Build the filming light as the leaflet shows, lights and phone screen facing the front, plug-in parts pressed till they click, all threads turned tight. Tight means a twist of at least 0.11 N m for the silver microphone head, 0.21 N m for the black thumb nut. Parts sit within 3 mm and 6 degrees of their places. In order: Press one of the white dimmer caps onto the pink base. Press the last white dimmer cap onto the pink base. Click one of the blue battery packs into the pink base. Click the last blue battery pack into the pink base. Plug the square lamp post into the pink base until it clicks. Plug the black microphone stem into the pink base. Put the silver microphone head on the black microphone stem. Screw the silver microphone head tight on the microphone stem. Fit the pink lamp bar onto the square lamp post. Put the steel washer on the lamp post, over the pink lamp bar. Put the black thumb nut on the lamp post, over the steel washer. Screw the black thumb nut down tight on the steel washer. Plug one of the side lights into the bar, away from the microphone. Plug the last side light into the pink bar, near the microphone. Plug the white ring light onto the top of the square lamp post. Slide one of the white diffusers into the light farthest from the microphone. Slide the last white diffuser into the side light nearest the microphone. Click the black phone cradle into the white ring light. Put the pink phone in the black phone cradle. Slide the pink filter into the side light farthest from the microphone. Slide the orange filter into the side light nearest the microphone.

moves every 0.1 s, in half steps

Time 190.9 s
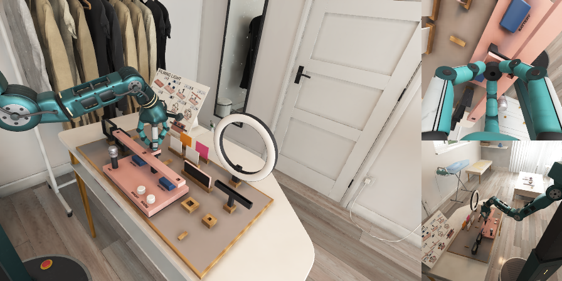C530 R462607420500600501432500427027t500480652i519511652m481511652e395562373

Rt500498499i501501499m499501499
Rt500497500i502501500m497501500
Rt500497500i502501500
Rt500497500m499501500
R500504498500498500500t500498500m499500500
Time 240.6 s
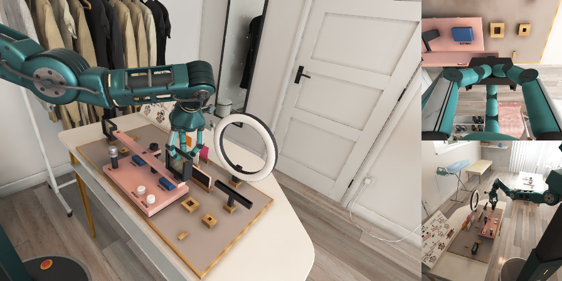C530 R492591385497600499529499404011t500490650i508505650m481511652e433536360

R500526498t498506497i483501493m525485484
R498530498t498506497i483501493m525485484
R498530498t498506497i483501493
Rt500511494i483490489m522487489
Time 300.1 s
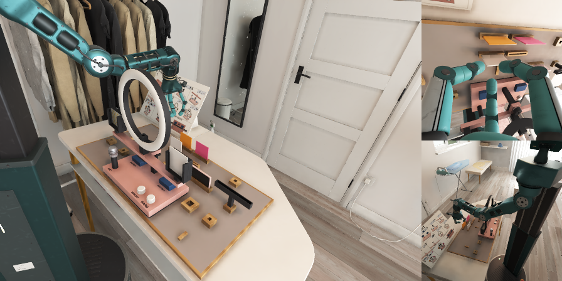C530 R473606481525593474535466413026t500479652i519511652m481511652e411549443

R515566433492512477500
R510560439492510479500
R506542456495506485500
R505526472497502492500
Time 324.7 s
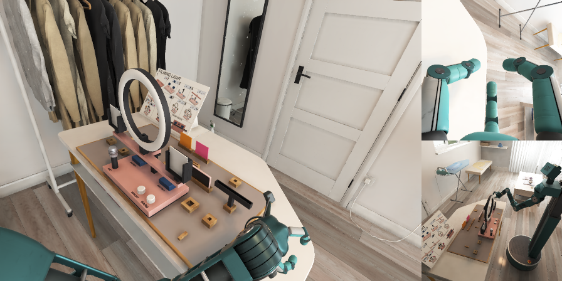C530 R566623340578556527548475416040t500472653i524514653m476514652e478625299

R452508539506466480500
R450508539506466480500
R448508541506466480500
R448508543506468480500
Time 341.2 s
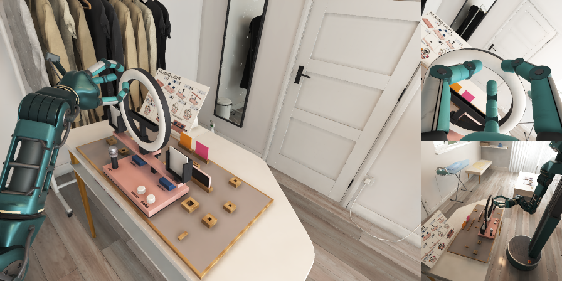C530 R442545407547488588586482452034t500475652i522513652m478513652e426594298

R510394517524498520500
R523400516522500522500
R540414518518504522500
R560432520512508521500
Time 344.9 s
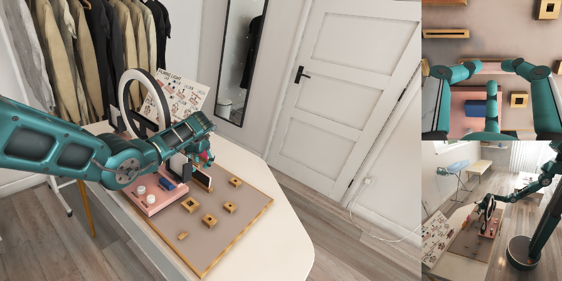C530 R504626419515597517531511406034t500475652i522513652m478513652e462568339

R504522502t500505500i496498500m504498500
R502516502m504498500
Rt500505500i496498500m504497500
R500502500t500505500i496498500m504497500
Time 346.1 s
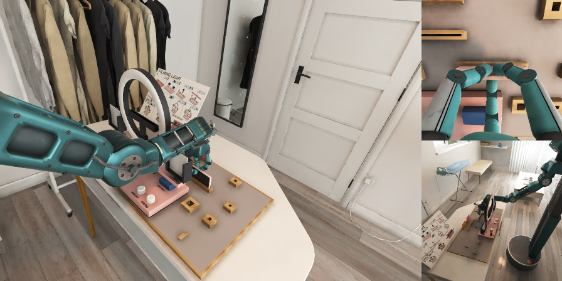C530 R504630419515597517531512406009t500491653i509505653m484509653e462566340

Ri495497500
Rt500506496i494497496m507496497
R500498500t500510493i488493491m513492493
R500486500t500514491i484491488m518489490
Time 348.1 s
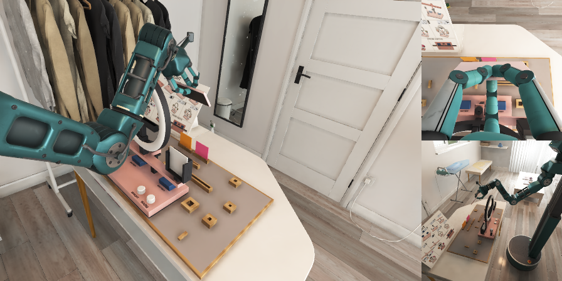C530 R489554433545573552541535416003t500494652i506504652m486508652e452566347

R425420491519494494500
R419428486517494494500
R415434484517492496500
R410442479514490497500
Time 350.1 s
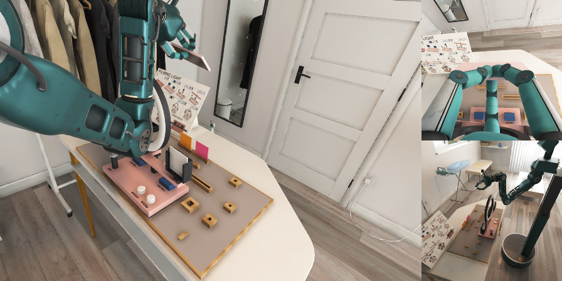C530 R493527432550557565540552424003t500494652i506504652m486508652e466567363

B559497438
B555497442
B548497450
B538498461
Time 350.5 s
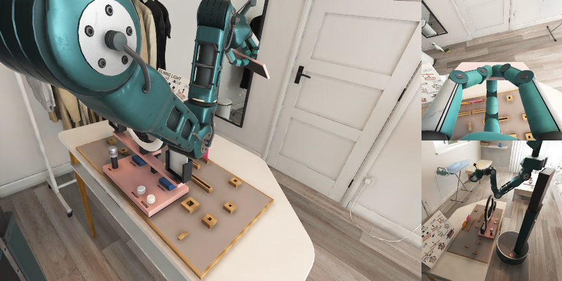C530 R538527430561557556526552419003t500494652i506504652m486508652e499567367

B526499476
R488494497 B512499490
R484494498
hold
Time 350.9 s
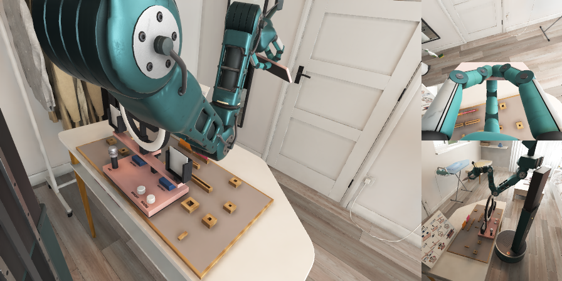C530 R550527429563557553522552418003t500494652i506504652m486508652e508567368

hold
hold
hold
R498488500502502500500 B500500500
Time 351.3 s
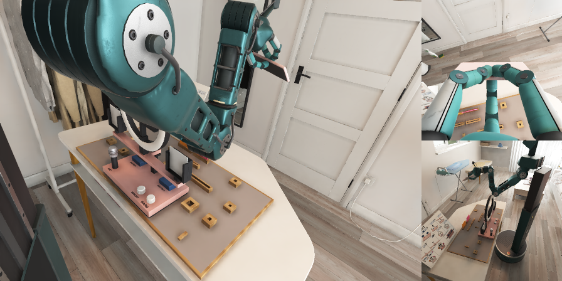C530 R550527429563557553522552418003t500494652i506504652m486508652e508567368

R486468501504506498500
R470442499506512501500
R458422498510516503500
R448414495516518506500
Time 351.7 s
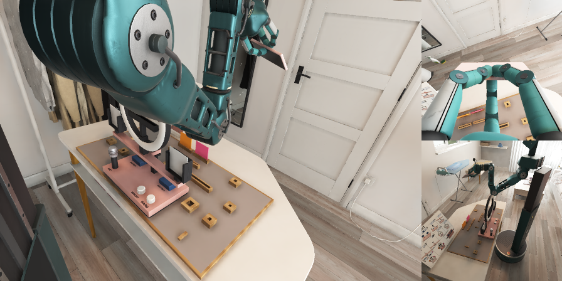C530 R544516429567555550515556419003t500494652i506504652m486508652e504559377

R441414488517518510500
R432418481519516514500
R424424478520514518500
R418432476522510524500
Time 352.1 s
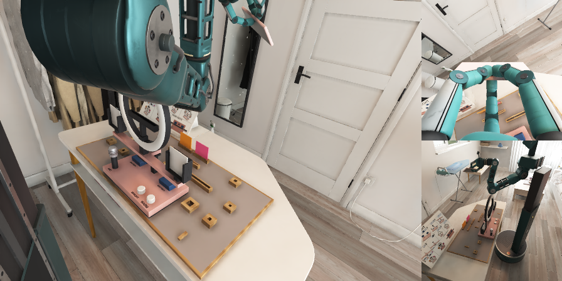C530 R530498426567555550499568427003t500494652i506504652m486508652e492544390

R412440473522508526500
R408452475520502526500
R403462480518498526500
R399474484514492525500
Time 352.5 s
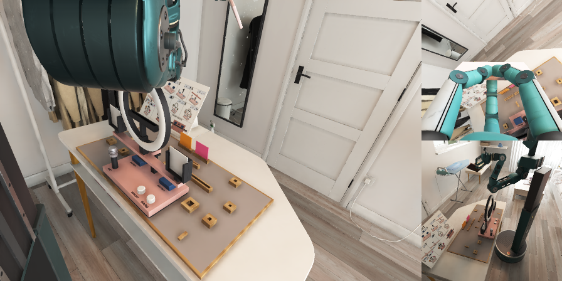C530 R509488421556559558483577438003t500494652i506504652m486508652e472530396

R395484488510488521500
R394494492507484515500
R396506494501482510500
R398518496497480506500
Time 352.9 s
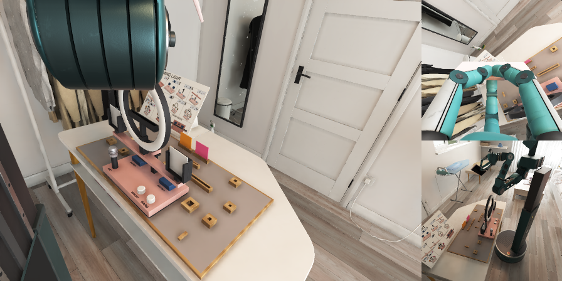C530 R485486419541562566480577440003t500494652i506504652m486508652e450525393

R400530496494478501500
R404542491490478499500
R411552487488480499500
R417562482486482497500
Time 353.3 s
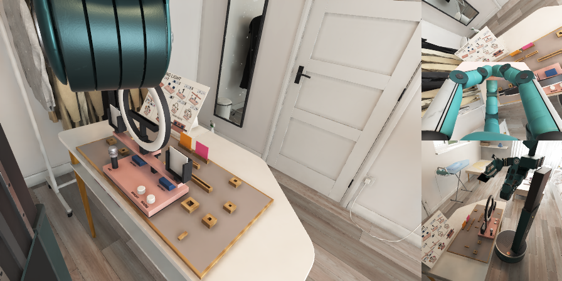C530 R464496418531567568490573432003t500494652i506504652m486508652e434533384

R424568476484484494500
R432574473481484492500
R440580472481486490500
R451588471481488488500
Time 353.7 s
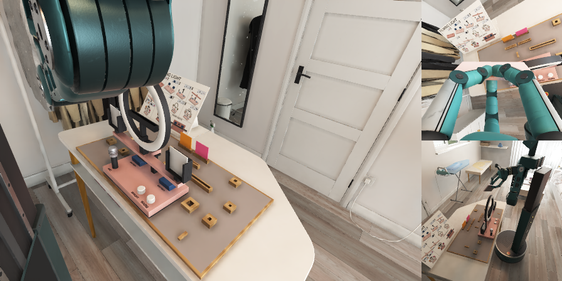C530 R448512412527574562503564423003t500494652i506504652m486508652e425546371

R459592472479488484500
R470598473480486480500
R484600476480486476500
R498604480482488474500
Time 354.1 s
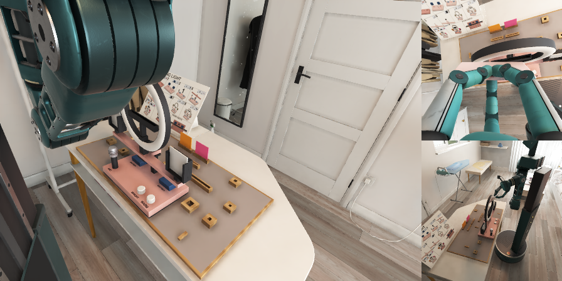C530 R442534406533578554520550416003t500494652i506504652m486508652e428564358

R506602482482488474500
R514596483482488476500
R517586486486490479500
R517562492489492485500
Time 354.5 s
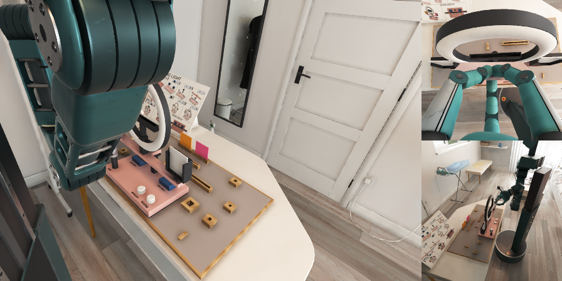C530 R444555402544576547535534413003t500494652i506504652m486508652e441580345

R513538495493496491500
R506516497496498496500
hold
hold
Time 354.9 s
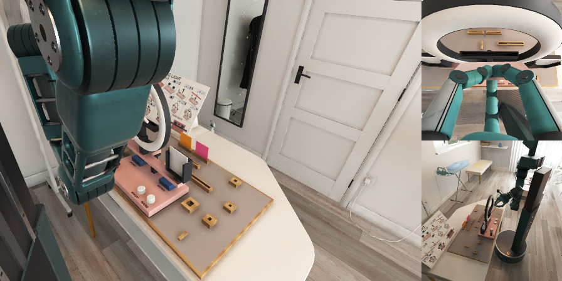C530 R446561402546576546539529412003t500494652i506504652m486508652e445583343

R500498500
R504500502
R507500507500500502500
R507500509498500504500
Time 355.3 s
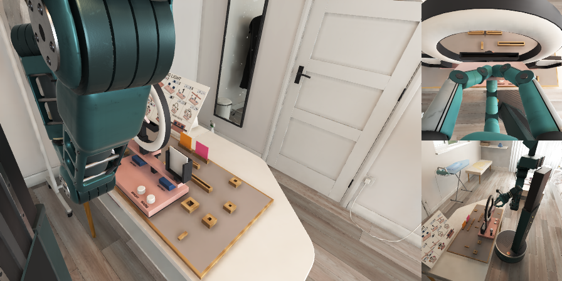C530 R447561403545577545538529412003t500494652i506504652m486508652e446583343

R507500509
R507500509
R507500509500500502500
R507500507
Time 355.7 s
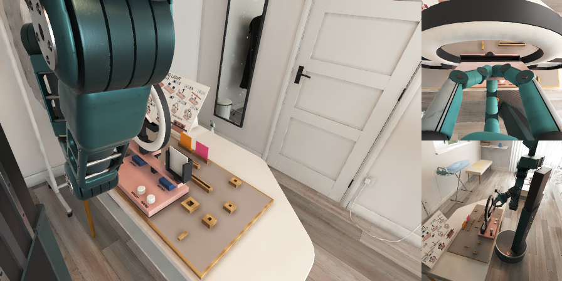C530 R449561405544578545538529412003t500494652i506504652m486508652e447583345

R507502507498502502500
R507502509498500502500
R507500509498500504500
R507500507
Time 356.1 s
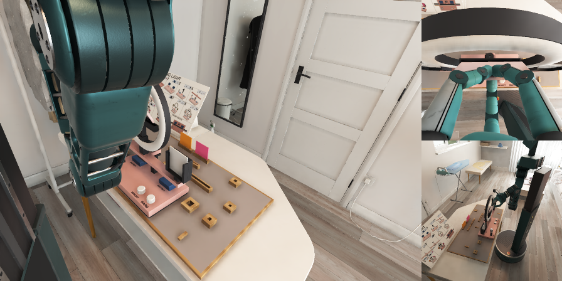C530 R450562406543580543537528411003t500494652i506504652m486508652e448582347

R507502507
R507504507
R504506504
R500506502
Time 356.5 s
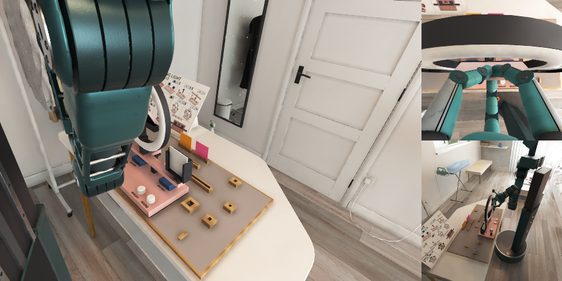C530 R451563408543580543537528411003t500494652i506504652m486508652e449583347

R500504500
R500504502498500502500
R500502504496500504500
R500498504495500506500
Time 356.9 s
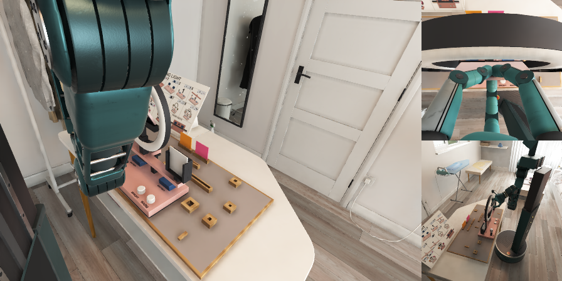C530 R451564408541581541536527411003t500494652i506504652m486508652e450582348

R500498504497500506500
R500498502497500506500
R502500500497500508500
R504500500497500508500
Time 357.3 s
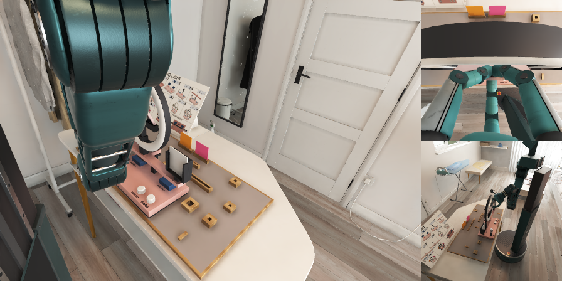C530 R451564409537584539534527410003t500494652i506504652m486508652e450581350

R504502500497500508500
R504502500497500506500
R502502500498500504500
hold
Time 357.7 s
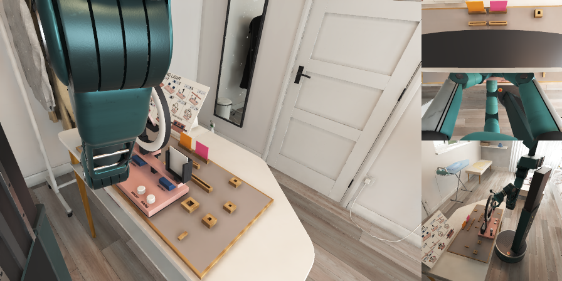C530 R452564409534586538534526410003t500494652i506504652m486508652e451581352

R500500498
hold
hold
R500500498502500498500t500511494i487492491m514492492
R498500498505500494500t500505498i494497497m506496497
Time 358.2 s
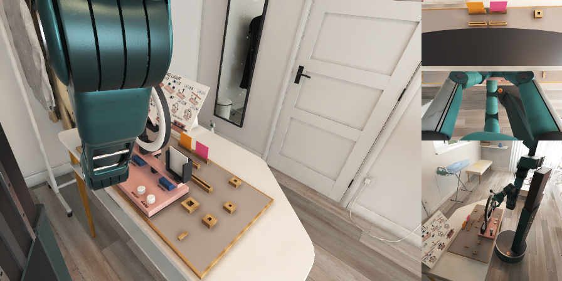C530 R452564409535585539534527410004t500494652i506504652m486508652e451581351

R496498496507500491500t500499500i501500500m499500500
R496496496509498491500t500499500
R496496496511498491500t500498500i501501500m499501500
R496496496511500489500t500498499i501501499m499501499
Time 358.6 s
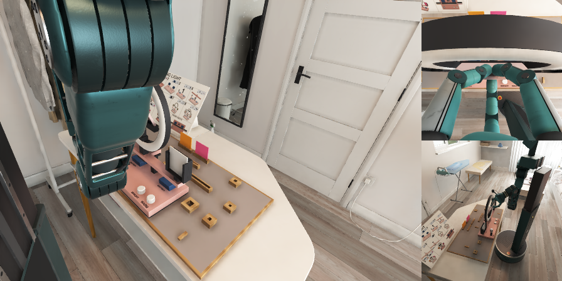C530 R451564408540580545537531412009t500491653i508505653m483510653e451583347

R496496496511500489500t500496499i504502499m497502499
R498498498511500489500t500491500i507504500m496502500
R498498498511500489500t500492500i508505500
R500500498511500487500t500496500i504502501m500500501
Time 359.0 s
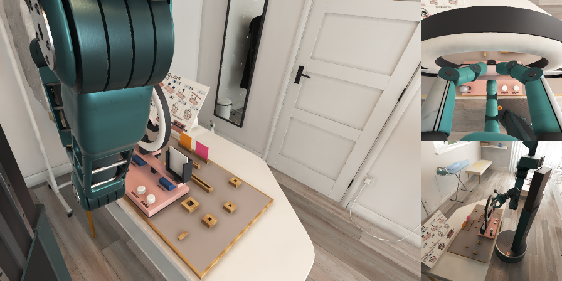C530 R451563408547572551539535415022t500482652i515509652m480512653e451586341

R500500500513500489500m502499500
R500500500513500489500m503498499
R502500500511500489500m503498499
R502502500511500489500
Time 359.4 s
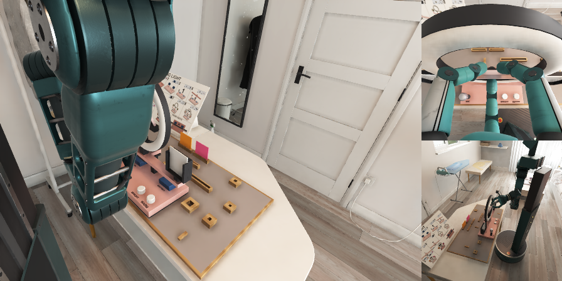C530 R451563408552563557543539418021t500482652i515509653m482510652e454588336

R502502502513500489500
R502502502513500489500
R504504502511500489500
R504504504511500489500
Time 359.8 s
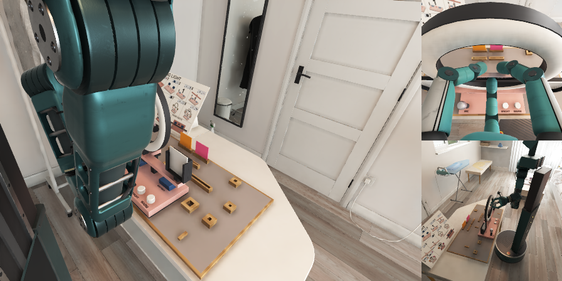C530 R452563409557553563546543422020t500482652i515509653m483510652e458591331

R504504504511500491500
R504506504507500493500
R504506504504500496500
R506506505m501499500
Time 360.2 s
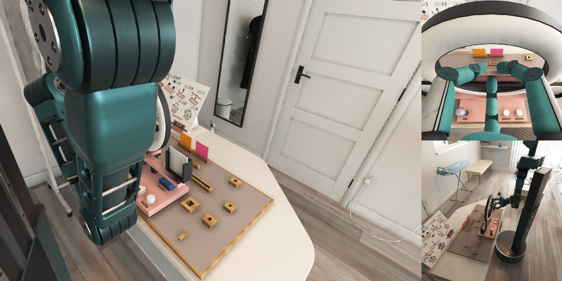C530 R453564410560547565548545424020t500482652i515509653m483510652e461592328

hold
hold
hold
hold
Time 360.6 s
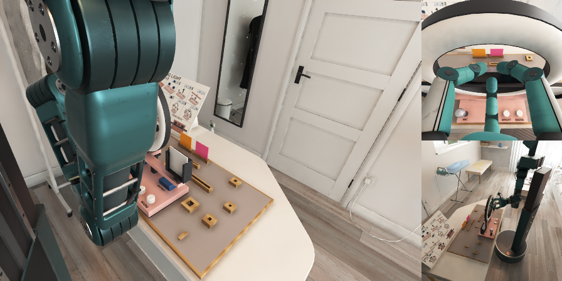C530 R453564410560547565548545424019t500482652i515509653m484509652e461592328

hold
hold
R493494493
R487490485
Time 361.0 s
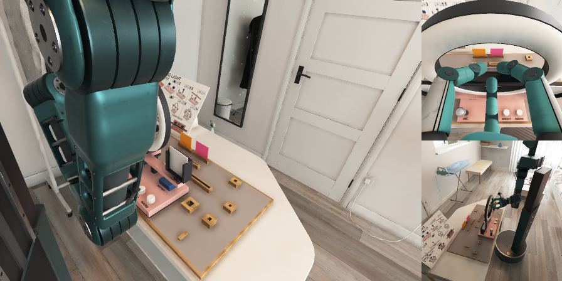C530 R452563409559547565548545424019t500482652i515509653m484509652e461592328

R482486480
R480484478498500500500
R478484478
R478484480t500497500i503501500m498501500
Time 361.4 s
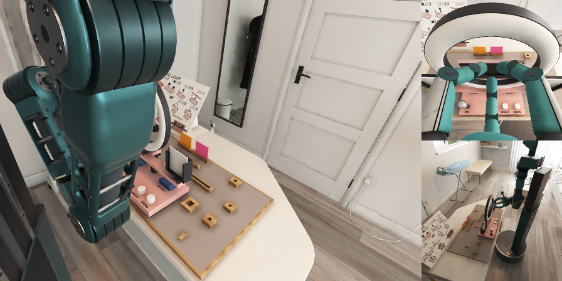C530 R448560404559548565548544424019t500482652i515509653m484509652e457591328

R473484491496502502500t500496500m497502500
R465482507491502505500
R453478534483502510500
R442472557477504514500
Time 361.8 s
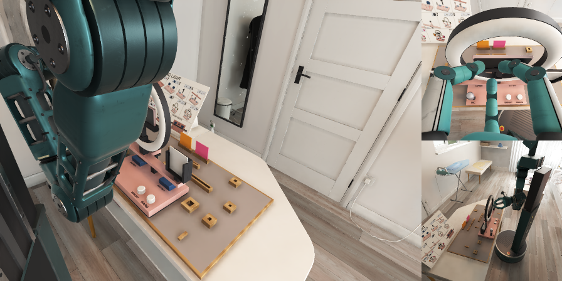C530 R439556408558557559544539419026t500479652i518510653m482511652e446586335

R443462573472504515500
R450450581470500515500
R464440585470500515500
R480434584470500515500
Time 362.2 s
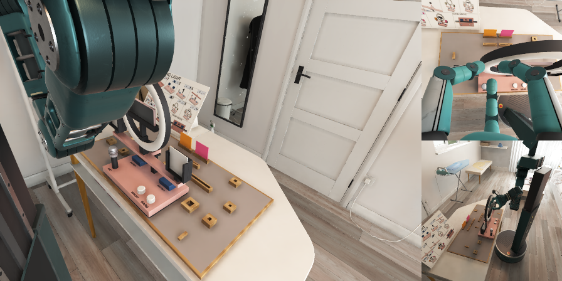C530 R429545425552574543539524411026t500479652i518510653m481511652e431566357

R500432584468500515500
R518436582466500515500
R537454576467500513500
R552474567465502511500
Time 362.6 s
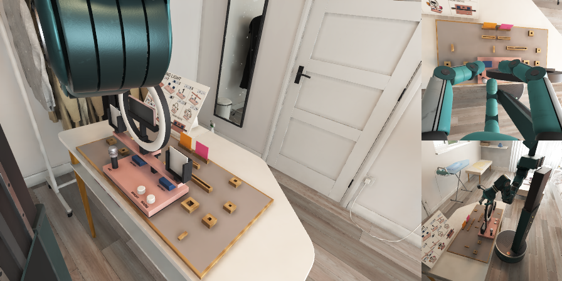C530 R433534442545587521537504407026t500479652i518510653m481511652e432541379

R565496559465504511500
R573516551467506511500
R578540544467508513500
R581556538469510513500
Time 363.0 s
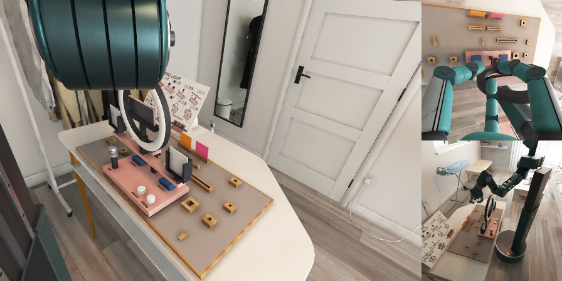C530 R449539452538592495532481407026t500479652i518510653m481511652e447528391

R581566530473510513500
R578572524476508516500
R574578519480506516500
R573578515484506517500
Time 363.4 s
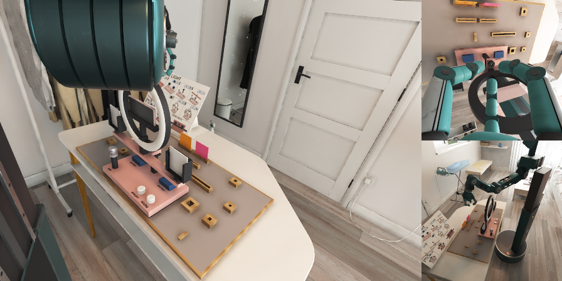C530 R466555456527593476529468410026t500479652i518510653m481511652e462526396

R571580513488506517500
R571584513492506517500
R569586511496504518500
R567586509500504518500
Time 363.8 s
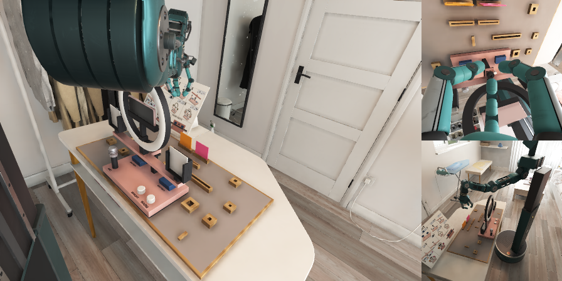C530 R481574459514594469530466411026t500479652i518510653m481511652e476529397

R563586508506504517500
R562588508511504515500
R560592506513502513500
R556592503515502512500
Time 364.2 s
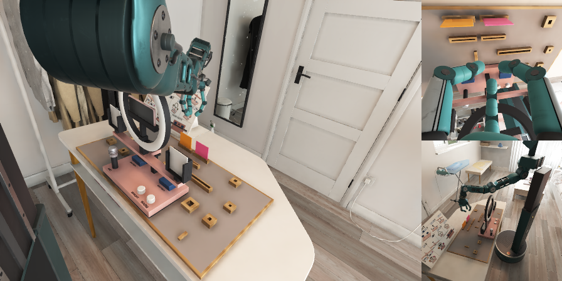C530 R494594460502597476531476408026t500479652i518510653m481511652e487538393

R552594501519502508500
R551594497524502504500
R547590491524500502500
R539580488522500500500
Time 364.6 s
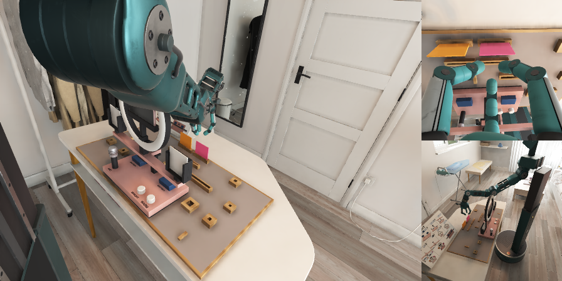C530 R504614459499600492531492405026t500479652i518510653m481511652e494553385

R527560489518500498500
R515538489512500497500
R507518495506500499500
hold
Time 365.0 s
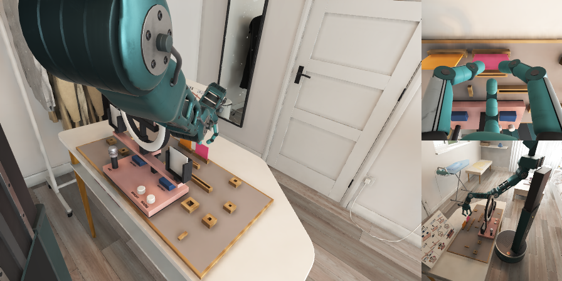C530 R507621458500600499530500405026t500479652i518510653m481511652e495562378

hold
hold
R500504500
R500510500502500500500
R500518502
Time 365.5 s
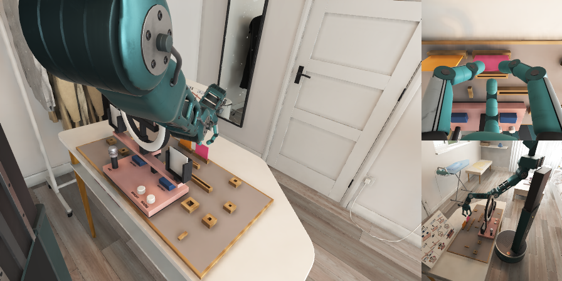C530 R507623458500600500530500405026t500479652i518510653m481511652e495562378

R502524500t500503500i497498500m502499500
R502522500t500505500i495497500m504498500
R500516500t500505500
Rt500505500i495497499m504498500
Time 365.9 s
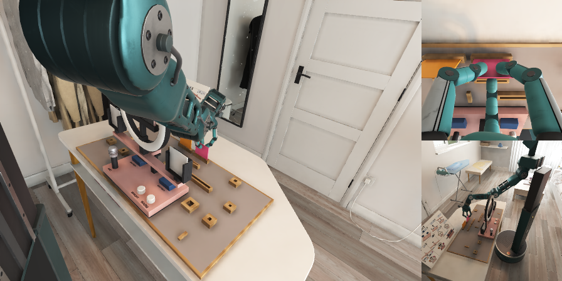C530 R507627458500600500530500405017t500484652i514508653m485509652e495562378

Rt500505500i495497499m504498500
R500500500t500505500i495497500m504498500
Rt500505500i496498500m504498500
Rt500505500i496498500m504498500
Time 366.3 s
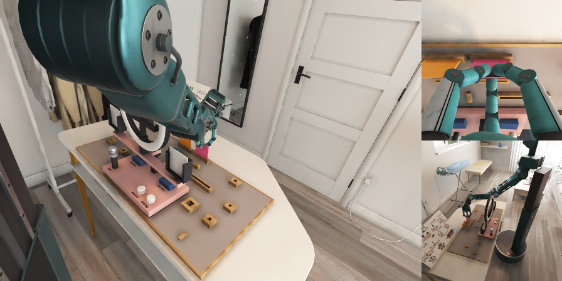C530 R507627458500600500530500405006t500490653i509505653m489507653e495562378

Rt500505500i495497500m504498500
Rt500501500i497498500m501499500
Rt500503498i495497497m505497497
Rt500506496i492495494m510494494
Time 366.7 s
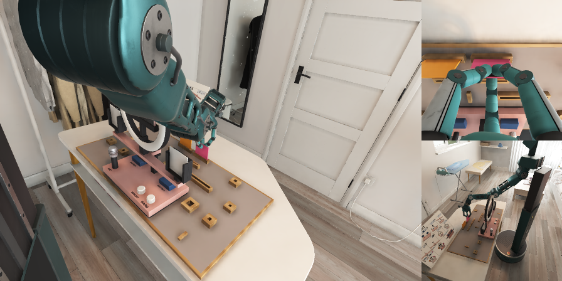C530 R507627458500600500530500405003t500491653i507504653m489506653e495562378

Rt500509495i489494492m512493493
R500498500
R500486500
R500472500
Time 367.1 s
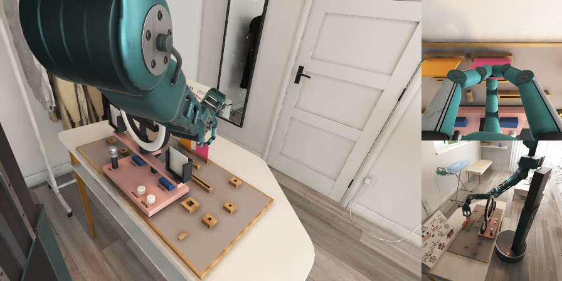C530 R507625458500600500530500405001t500492652i506504652m490506652e495562378

R504456500502500498500
R510444503506502499500
R524428504514506501500
R538416506520508502500
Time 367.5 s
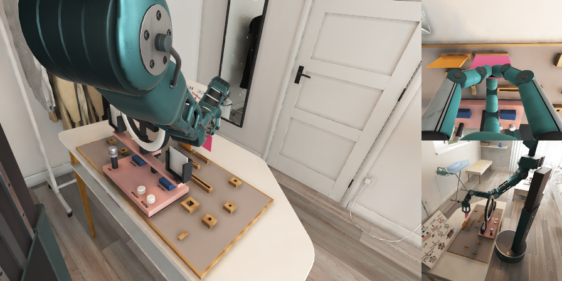C530 R511611460500600508528508404001t500492652i506504652m490506652e496564376

R546408502524510502500
R549408497526512503500
R547408489526512501500
R548408483526510499500
